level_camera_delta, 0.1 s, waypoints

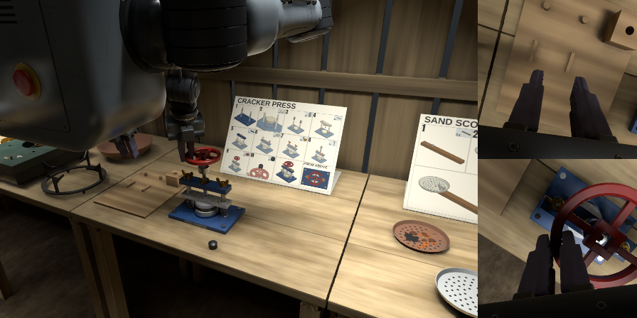R -155 386 870, -8 97 24, 96 0 30, 12. L -369 442 1026, 10 95 28, 95 0 -32, 31. Base. Camera 595, -1 42 91, 100 2 0

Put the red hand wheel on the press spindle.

R500508501500501500488 L500500500500500500500 B500500500
